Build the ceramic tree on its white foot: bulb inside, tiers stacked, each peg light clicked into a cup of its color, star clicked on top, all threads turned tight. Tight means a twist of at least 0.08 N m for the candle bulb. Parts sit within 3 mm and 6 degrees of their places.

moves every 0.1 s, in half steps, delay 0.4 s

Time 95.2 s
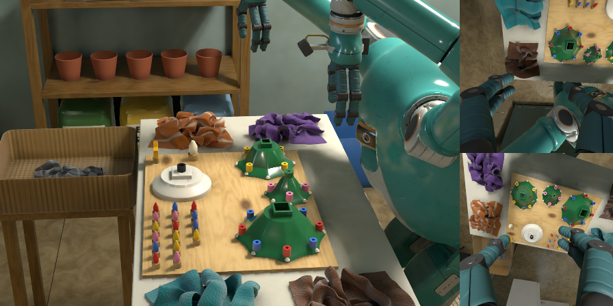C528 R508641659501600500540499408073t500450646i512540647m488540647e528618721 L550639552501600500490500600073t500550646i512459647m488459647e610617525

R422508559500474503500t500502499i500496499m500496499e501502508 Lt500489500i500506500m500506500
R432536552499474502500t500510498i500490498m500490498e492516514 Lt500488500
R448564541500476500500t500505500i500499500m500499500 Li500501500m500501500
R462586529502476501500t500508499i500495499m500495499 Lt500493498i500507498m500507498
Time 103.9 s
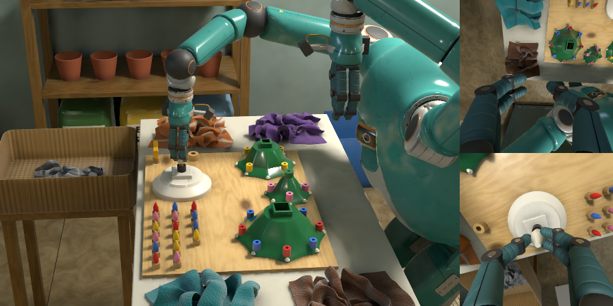C528 R470714650500600500463500407012t500485645i512514646m488515646e513647709 L551639552501600500490500600031t500525645i512476647m488477646e610617525

R500506503500608500500e504488498
R500506503500608500500
R500506503501608498500
R500506503501608498500e504486491
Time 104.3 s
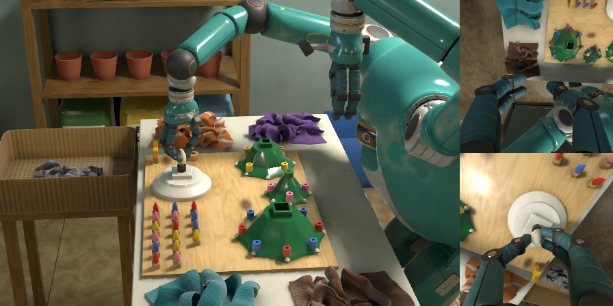C528 R471714649499600500408499461012t500485645i512514646m488515646e514645709 L551639552501600500490500600031t500525645i512476647m488477646e610616525

R500506503500608500500t500516493i500489495m500489496
R502506504500608500500
R502506504500610500500e503486492
R500506503501610498500
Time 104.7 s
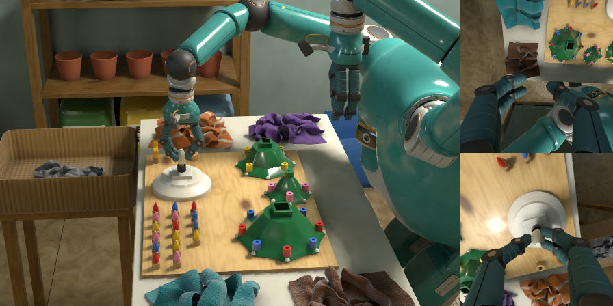C528 R471714649500600500407500537012t500485645i512514646m488515646e515642707 L550639552501600500490500600031t500525645i512476647m488477646e610617525

R502506504501608498500
R502506504500604500500e503488492
R502506504500588500500
R502506504501568498500
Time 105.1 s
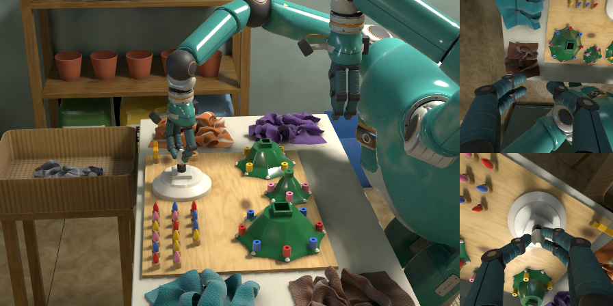C528 R470714648499600500461500592012t500485645i512514646m488515646e515639705 L550639552501600500490500600031t500525645i512476647m488477646e610617525

R502506504501538498500
R502506504500514500500
hold
hold
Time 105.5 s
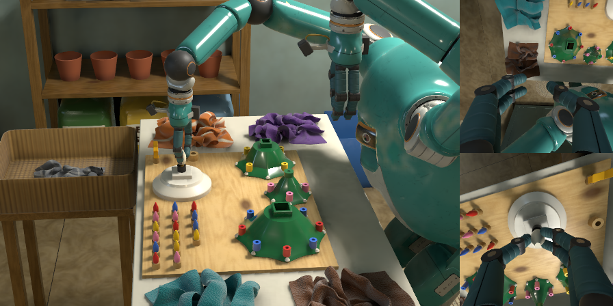C528 R470714648500600500523500597012t500485645i512514646m488515646e516637704 L550639552501600500490500600031t500525645i512476647m488477646e610617525

R503504502t500512495i500492497m500492498
R503502502t500504498i500497499m500497499
R503500502501500498500t500499500i500501500m500501500
R503500502501496498500t500498500i500502500m500502500e504492495
R503502502501476498500t500498500i500504500m500504500
R503502502500450500500t500497500i500504500m500505500
R502500501500422500500i500504500m500503500
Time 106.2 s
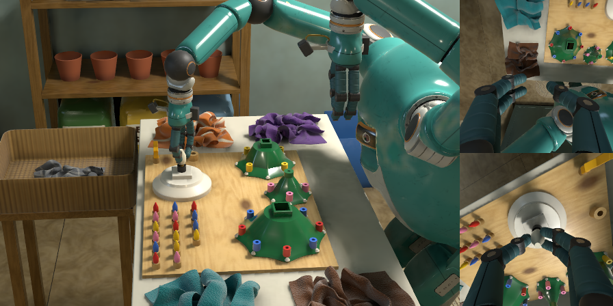C528 R470714649500600500529500596014t500483646i512514646m488515646e516637704 L550639552501600500490500600031t500525645i512476647m488477646e610617525

R502498501500400500500i500502500
R502500501500392500500t500499499e494514508
R502500501500390500500i500501500m500501500
R500500500500388500500t500499500
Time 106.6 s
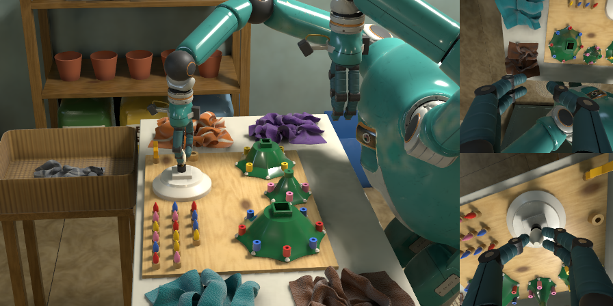C528 R471714649500600500504500600021t500480646i512518646m488519646e516637705 L550639552501600500490500600031t500525645i512476647m488477646e610617525

R500500503500388500500i500502501m500501501e496514509
R499500502500390500500
R499500502501390498500e498510503
R499500502501388498500
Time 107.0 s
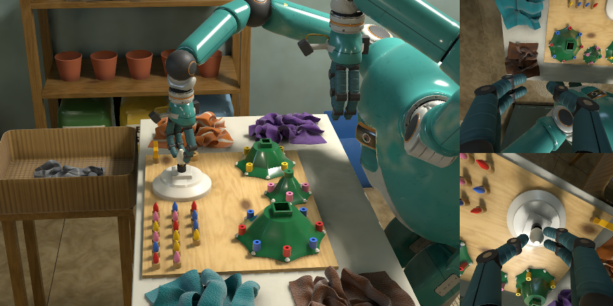C528 R471714649500600500431500573024t500479645i512519646m488520646e515641707 L551639552501600500490500600031t500525645i512476647m488477646e610617525

R500500500500388500500
R499504502500390500500e498512506
R497500500500390500500
R497498500500388500500
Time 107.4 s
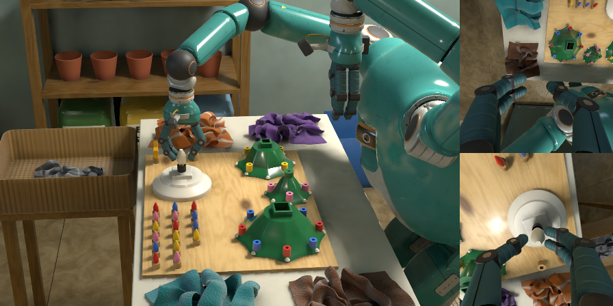C528 R471714650500600500400500500026t500478646i512521647m488521647e514643708 L551639552500600500490500600031t500525645i512476647m488477646e610616525

R497498500500390500500e498512503
R497500500500390500500
R498500499500388500500e498506499
R498502499500388500500
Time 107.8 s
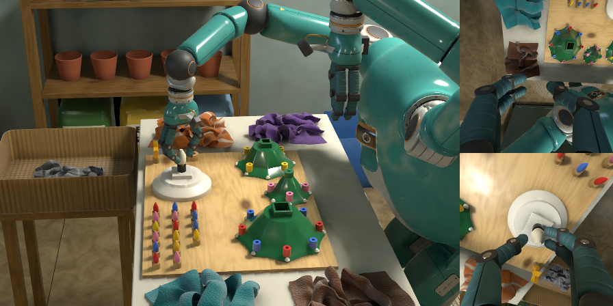C528 R470714650500600500432500427026t500478646i512521647m488521647e514647710 L550639552501600500490500600031t500525645i512476647m488477646e610617525

R498500499502390501500
R498502499502390501500
R500500497500390500500e498506499
R500500497501390498500
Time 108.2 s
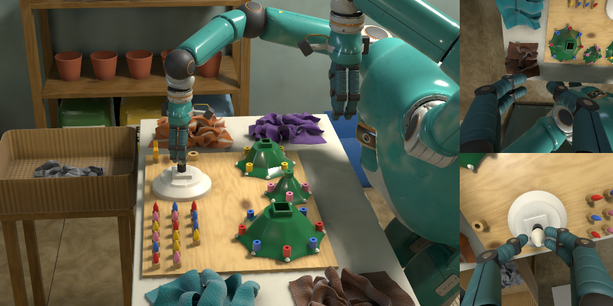C528 R470714650500600500507500400026t500478646i512521647m488521647e513648710 L550639552501600500490500600031t500525645i512476647m488477646e610616525

R500498497500388500500
R500500497500388500500e498508499
R501500498500390500500
R502500497502390501500
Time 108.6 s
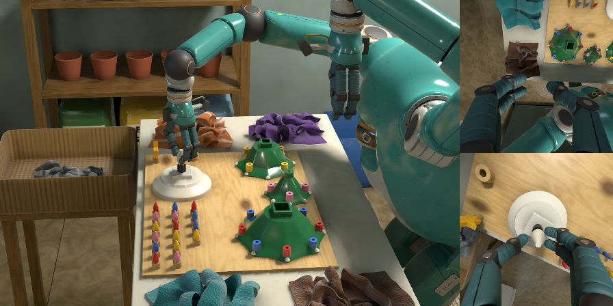C528 R470714650500600500577500436026t500478646i512521647m488521647e513651710 L550639552501600500490500600031t500525645i512476647m488477646e610617525

R501502498502392501500e500502500
R501500498500410500500
R500498500500432500500
R500500500500462500500
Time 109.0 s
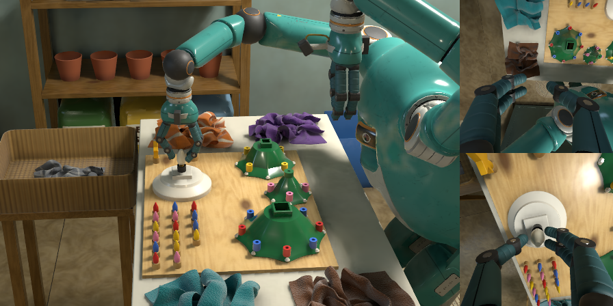C528 R470714649500600500597500522026t500478646i512521647m488521647e512653710 L550639552501600500490500600031t500525645i512476647m488477646e610616525

R500500500
R500500500500498500500
hold
hold
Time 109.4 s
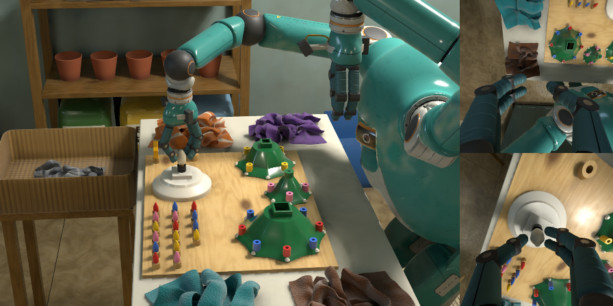C528 R470714649500600500575500566026t500478646i512521647m488521647e512653710 L550639552501600500490500600031t500525645i512476647m488477646e610617525

R500502500t500504500i500495500m500495500
Rt500505500m500494500
R500502500t500505500i500494500
Rt500505500i500494500m500494500
Rt500503500i500499500m500494500
Rt500503499i500497499m500497499
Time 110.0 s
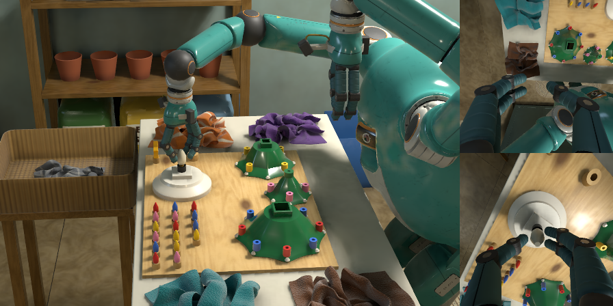C528 R470714649500600500573500568022t500479646i512519647m488519647e512654710 L550639552501600500490500600031t500525645i512476647m488477646e610617525

Rt500509496i500492497m500493497
R500502500500504500500t500515493i500488495m500490495
R500502500500526500500t500512495i500490496m500492496
R499500502500552500500m500491496
R499500502500578500500t500512496i500490497e501490498
R499500502500598500500
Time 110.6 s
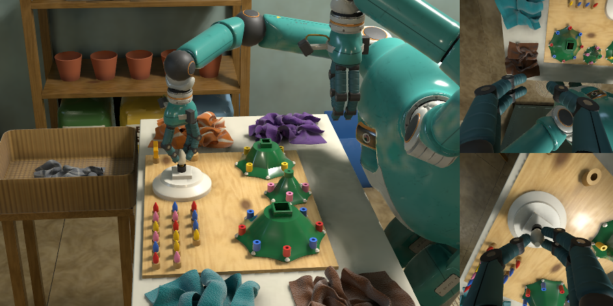C528 R470714649500600500574500568014t500484645i512516647m488514647e512654710 L550639552501600500490500600031t500525645i512476647m488477646e610617525

R499500502500608500500t500512495
R499500502500610500500t500513494i500489496m500490496e503492502
R500500503500612500500t500515494i500487496m500488496
R500500503499612502500t500516493i500486495
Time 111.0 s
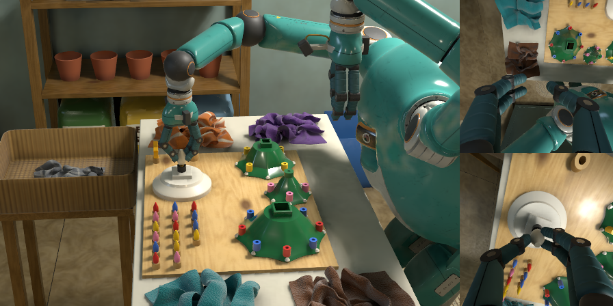C528 R470714649500600500595500530013t500484645i512515647m488514646e512652709 L550639552501600500490500600031t500525645i512476647m488477646e610617525

R500500503499610502500e502490504
R500500503498610499500m500488495
R500500503498610499500e502486501
R502500504500610500500
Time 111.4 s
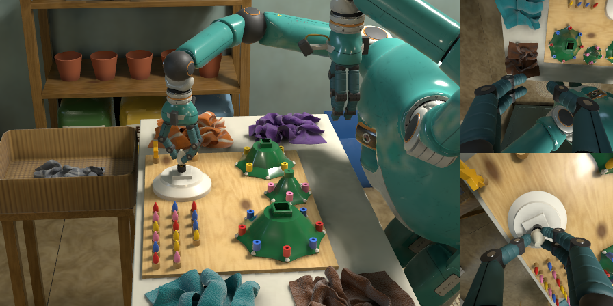C528 R470714649500600500582500442013t500484645i512515647m488514647e513651710 L550639552501600500490500600031t500525645i512476647m488477646e610617525

R503502502500612500500
R503502502500612500500e502490497
R503500502500610500500
R502500501500610500500
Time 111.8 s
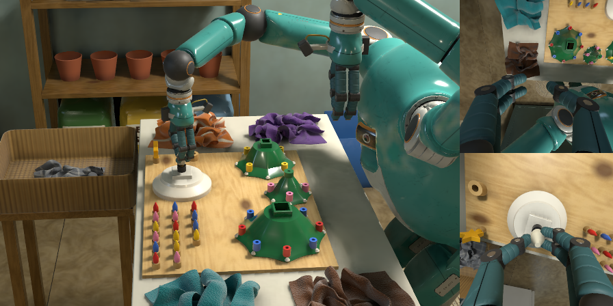C528 R470714650500600500515500401013t500485645i512515647m488514647e513649710 L550639552501600500490500600031t500525645i512476647m488477646e610617525

R502502501500610500500e502490497
R502502501500610500500
R502500501500610500500e504484495
R502502501500612500500
